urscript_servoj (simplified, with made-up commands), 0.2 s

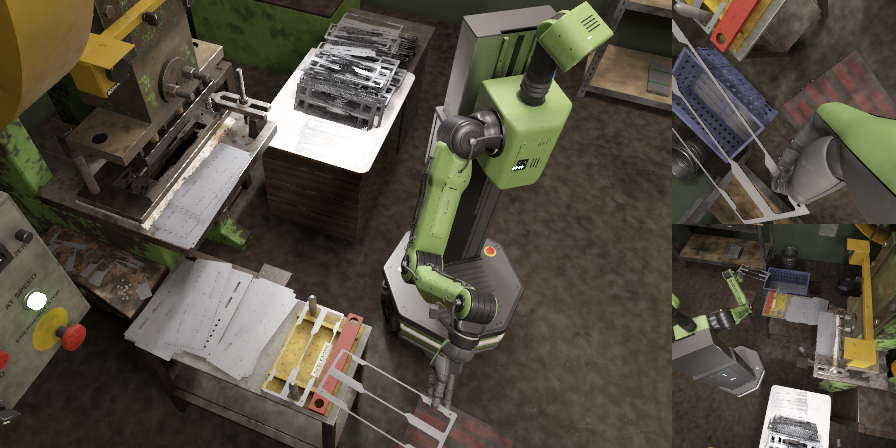R joints 34 24 103 -103 -162, 613 -402 866, 84 -49 -24, -28 -2 -96, 0, tips 15 42 124, 21 53 126, 4 51 124, -12 47 121. Torso joints 528. Base. Camera 930 -706 1978, -59 15 -79, 23 97 1
servoj([0.5868, 0.4114, 1.7919, -1.8002, -2.8339])
rq_move(255)
set_thumb([0.015, 0.042, 0.124])
set_index([0.021, 0.053, 0.126])
set_middle([0.004, 0.051, 0.124])
set_ring([-0.012, 0.047, 0.121])
set_torso([0.528])
set_base([0.000, 0.000, 0.0000])

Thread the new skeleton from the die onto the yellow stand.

set_thumb([0.013, 0.068, 0.111])
set_index([0.019, 0.030, 0.115])
set_middle([0.005, 0.047, 0.122])
set_ring([-0.012, 0.045, 0.120])
set_base([0.000, 0.000, -0.0001])
